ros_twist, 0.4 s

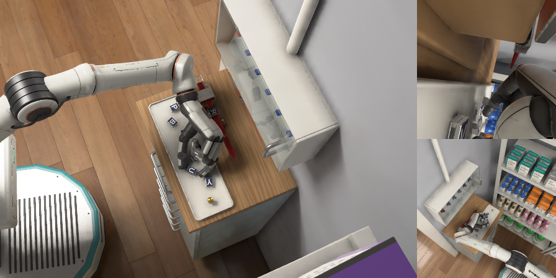R 722 -31 24, -44 -75 -50, 85 -52 3, 22, tips 21 36 177, 21 97 178, 9 61 105, -14 57 94, -31 56 84. Base. Camera 652 -423 1361, 9 33 -94, 99 -16 4

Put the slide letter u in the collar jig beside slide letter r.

twist: {linear: {x: -0.002, y: 0.000, z: -0.011}, angular: {x: 0.00, y: 0.00, z: 0.00}}
gripper: {position: 0.022}
thumb: {thumb_x: 0.005, thumb_y: 0.000, thumb_z: 0.000}
index: {index_x: 0.000, index_y: 0.000, index_z: 0.000}
middle: {middle_x: 0.000, middle_y: 0.000, middle_z: 0.000}
ring: {ring_x: 0.000, ring_y: 0.000, ring_z: 0.000}
little: {little_x: 0.000, little_y: 0.000, little_z: 0.000}
cmd_vel: {linear: {x: 0.000, y: 0.000}, angular: {z: 0.000}}
